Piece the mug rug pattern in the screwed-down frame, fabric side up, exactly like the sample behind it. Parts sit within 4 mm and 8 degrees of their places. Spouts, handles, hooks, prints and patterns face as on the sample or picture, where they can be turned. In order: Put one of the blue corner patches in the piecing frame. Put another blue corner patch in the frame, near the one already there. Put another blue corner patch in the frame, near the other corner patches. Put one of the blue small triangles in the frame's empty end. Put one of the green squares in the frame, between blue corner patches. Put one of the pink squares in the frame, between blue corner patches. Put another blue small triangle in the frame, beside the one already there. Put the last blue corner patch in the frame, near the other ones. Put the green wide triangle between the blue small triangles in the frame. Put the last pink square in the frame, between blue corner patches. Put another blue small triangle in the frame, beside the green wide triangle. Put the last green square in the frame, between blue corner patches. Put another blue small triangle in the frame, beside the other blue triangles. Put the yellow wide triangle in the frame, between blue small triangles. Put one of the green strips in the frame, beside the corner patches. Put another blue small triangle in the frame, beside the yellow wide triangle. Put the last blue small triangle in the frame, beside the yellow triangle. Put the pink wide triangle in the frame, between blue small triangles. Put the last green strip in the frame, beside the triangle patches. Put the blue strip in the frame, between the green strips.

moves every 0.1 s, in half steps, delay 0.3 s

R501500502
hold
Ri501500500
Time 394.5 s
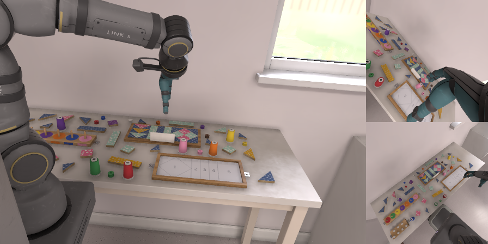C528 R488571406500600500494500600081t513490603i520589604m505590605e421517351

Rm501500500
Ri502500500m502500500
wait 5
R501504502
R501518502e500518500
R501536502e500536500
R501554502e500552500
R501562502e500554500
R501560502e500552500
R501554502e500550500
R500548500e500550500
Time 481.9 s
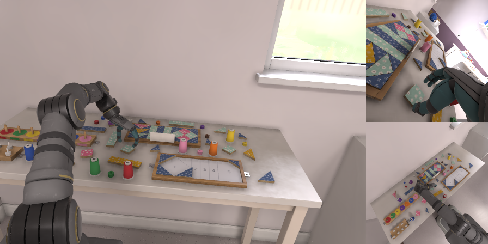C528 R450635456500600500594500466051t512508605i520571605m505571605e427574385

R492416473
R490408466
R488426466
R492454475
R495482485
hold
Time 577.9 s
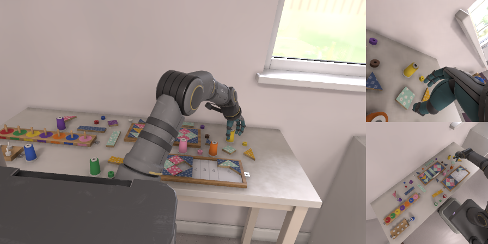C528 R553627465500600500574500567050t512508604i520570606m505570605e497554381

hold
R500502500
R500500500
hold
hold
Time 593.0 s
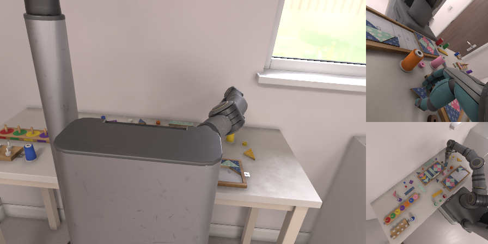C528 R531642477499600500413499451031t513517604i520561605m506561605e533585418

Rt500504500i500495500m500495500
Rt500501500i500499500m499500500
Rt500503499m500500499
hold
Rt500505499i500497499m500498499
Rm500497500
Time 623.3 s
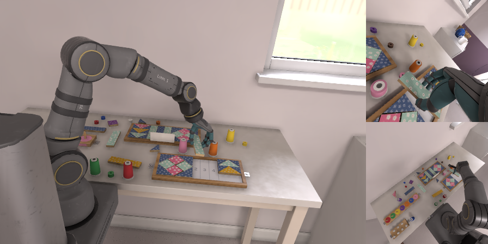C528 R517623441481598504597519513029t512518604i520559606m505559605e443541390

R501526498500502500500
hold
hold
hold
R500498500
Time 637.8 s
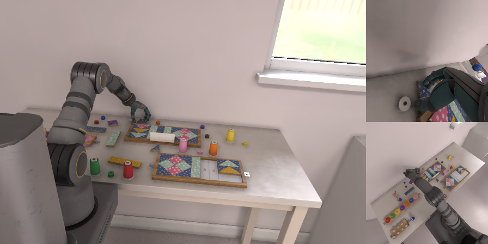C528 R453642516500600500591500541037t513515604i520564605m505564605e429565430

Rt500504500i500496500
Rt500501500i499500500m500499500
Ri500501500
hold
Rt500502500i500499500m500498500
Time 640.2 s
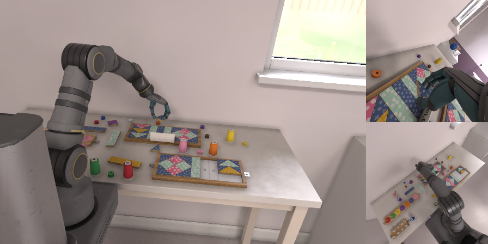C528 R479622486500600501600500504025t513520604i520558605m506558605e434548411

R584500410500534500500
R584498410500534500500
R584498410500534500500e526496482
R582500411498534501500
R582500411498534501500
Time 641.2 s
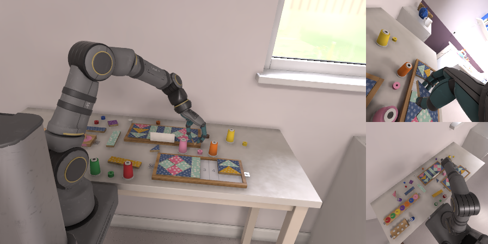C528 R516622446499600500588501453025t513520604i520558605m506558605e443545403

R571556422500530500500
R557568439500524500500
R535564462
R516548483
R503526497
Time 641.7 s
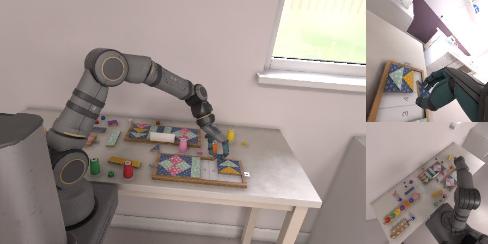C528 R533627427500600500573501432025t513520604i520558605m506558605e451549405

hold
hold
hold
R499500502499500498500
R499504504501502498500
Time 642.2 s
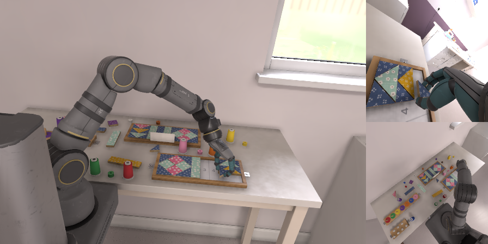C528 R538637422500600500569501428025t513520604i520558605m506558605e456553407

R499512504
R499516502
R498516501
R500512500
R500508500
Rt500501500
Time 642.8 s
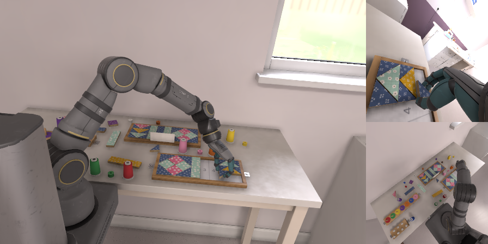C528 R538639422501600501569500427025t513520604i520558605m506558605e456554408

Rm500499500
Rt500499500i500501500m500501500
Rt500499500i500502500m500502500
Rt500498500i500503500m500503500
Rt500498500
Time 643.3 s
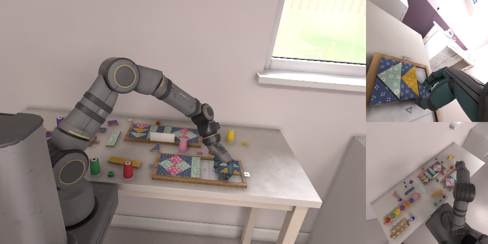C528 R538641422501600501569500427026t513520604i520558605m506558605e457555409

Rt500498500i500502500m500503500
hold
R501500502
R499500504498502501500t500499500
R497502505498506501500
R495502506
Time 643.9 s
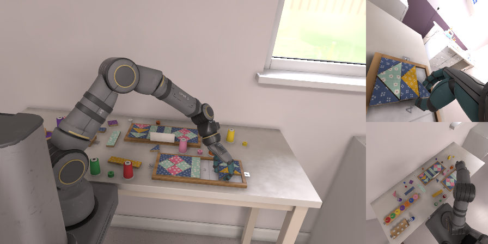C528 R538641422501600501569500427032t513517604i520562605m506562605e457555409

R495500504
hold
R499498502
hold
hold
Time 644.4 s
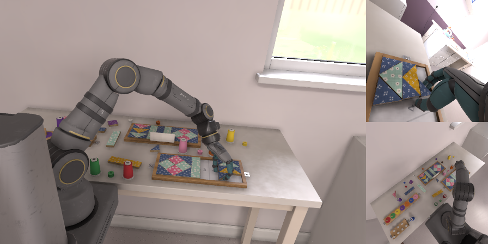C528 R537641423501600500567500425033t513517604i520562605m506562605e457555410

hold
R502484499
R503468497t500501500
R501446498i500499500m500499500
R494434502
R474422516500496500500
R449420532500494500500
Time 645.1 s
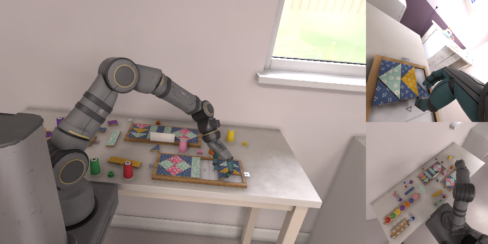C528 R537638423500600500567500425033t513517604i520562605m506562605e456555409

R421440549500490500500
R403470561498488501500
R394492565499486502500
R392500566499486502500
R392500566501486502500e466484485
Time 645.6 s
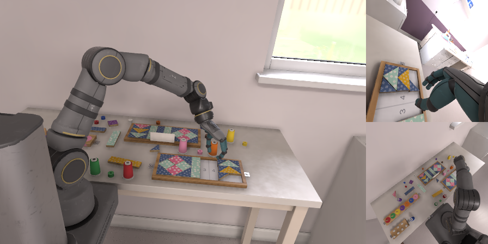C528 R528622429501600500570500428031t513517604i520561605m506561605e448548404

R392502566500486500500
R394500565500486500500
R392502566498486501500
R392508566501486502500
R396522563499486502500
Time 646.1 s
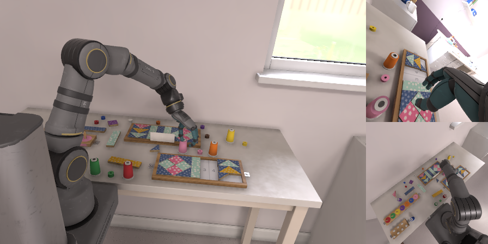C528 R504622443501600500577500436031t513517604i520561605m506561605e439543401

R408546555501488502500
R428564545500490500500
R456564528500494500500
R479548515
R495526504501498502500
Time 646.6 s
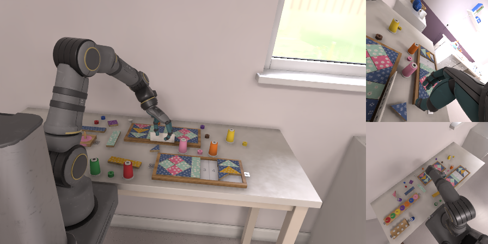C528 R481627457500600500583500445031t513517604i520561605m506561605e434543403

hold
R502502499
hold
hold
hold
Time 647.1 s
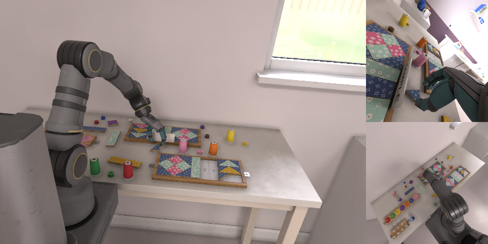C528 R477635459500600500585500447031t513517604i520561605m506561605e433546408

R502512501500504500500
R504524501500508500500
R504532501
R502532499
R500524500
R500516500
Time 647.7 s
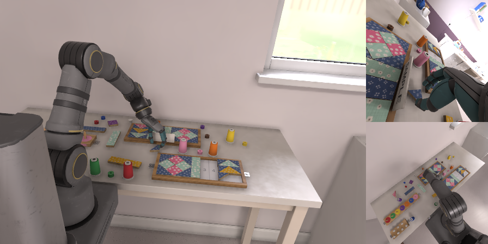C528 R478638459500600500583500444031t513517604i520561605m506561605e433547410

R501508502
hold
hold
Rt500502500i500498500m500497500
Rt500505500i500495500m500495500
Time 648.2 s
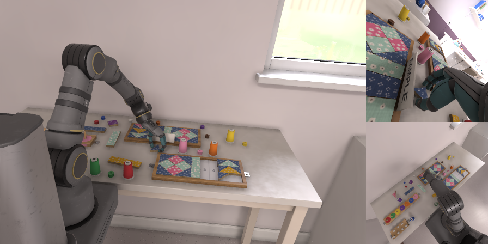C528 R478642459500600500583500444031t513517604i520561605m506561605e434549412

Rm500495500
Rt500504500i500495500m500495500
Rt500504500i500495500m500495500
Rt500504500i500495500m500495500
Rt500501500i500499500m500499500
Rt500502499
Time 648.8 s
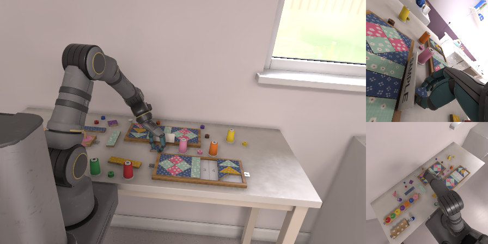C528 R478642459500600500583500444023t513521604i520557605m506557605e434549413

Rm500500499
hold
hold
hold
Rt500501500
Rt500500501m500500501
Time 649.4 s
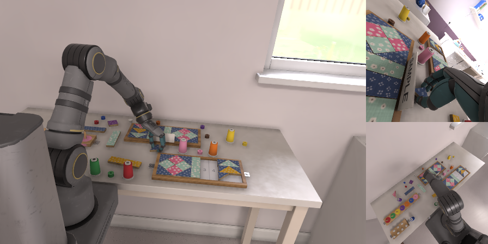C528 R478642459500600500583500444020t513522604i520555606m506555605e434549413

Rt500499500i500501500m500501500
Rt500498500i500502500m500502500
Rt500497500i500503500m500503500
Rt500497500i500504500m500503500
Rt500494500i500508500m500507500
Rt500496500
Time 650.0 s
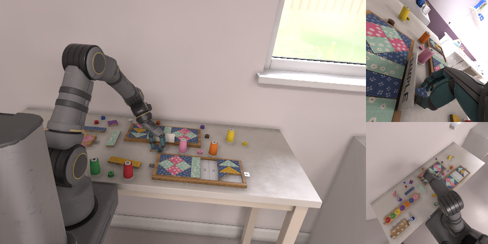C528 R478642459500600500583500444022t513521604i520556606m506556605e434549413

Rt500497500i500504500
hold
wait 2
R502492499
R502482499
R502470499
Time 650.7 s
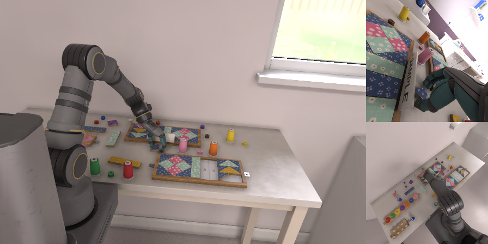C528 R478642459500600500583500444036t512515605i520564606m506564606e434549413

R500462500
R500464500
hold
hold
hold
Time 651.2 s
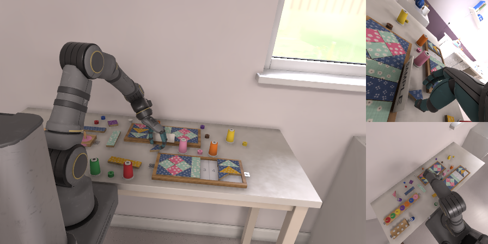C528 R478637459500600500583500444036t512515605i520564606m506564606e433547410

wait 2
R501512502500496500500t500502500i500499500m500499500
R499524502500494500500t500504499i500497499m500498499
R499534502t500502500i500498500m500498500
R498532501
R500524500
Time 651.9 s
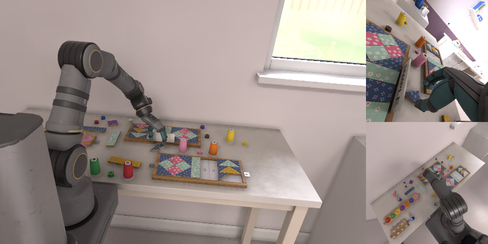C528 R478636459500600500583500444036t512515605i520564606m506564606e433546409

R502516499
hold
hold
hold
Rt500505500i500494500m500494500
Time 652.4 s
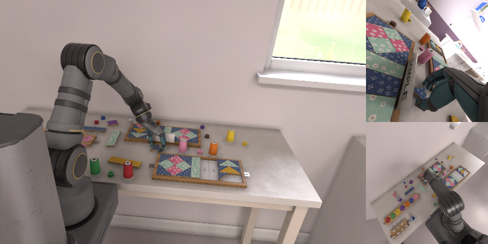C528 R478642460500600500584500446032t512517604i520562606m506562605e433548412

hold
Ri500494500m500494500
Rt500504500i500494500m500494500
Rt500504500i500494500m500494500
Rt500499500m500499500
Rt500503499i499498499m500499499
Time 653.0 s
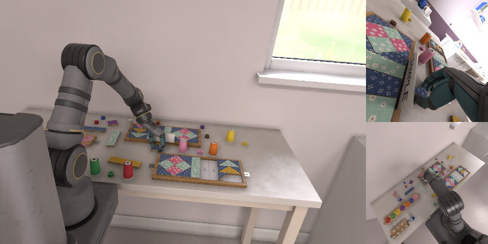C528 R478642459500600500584500446022t513521605i520556606m506556606e433548412

hold
hold
hold
Rt500502500i500499500
Rt500501500
